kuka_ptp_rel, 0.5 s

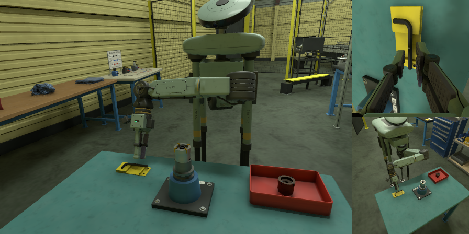R joints -20 110 84 124 97 90 -12, 615 -280 53, 46 -2 -89, -89 4 -46, 17. Torso joints 603. Base. Camera 1308 62 451, -91 -25 -32, -24 97 -5

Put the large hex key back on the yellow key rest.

PTP_REL {A1 -0.53, A2 1.93, A3 -3.71, A4 -0.29, A5 -3.51, A6 1.79, A7 0.69}
GRIP(57.3)
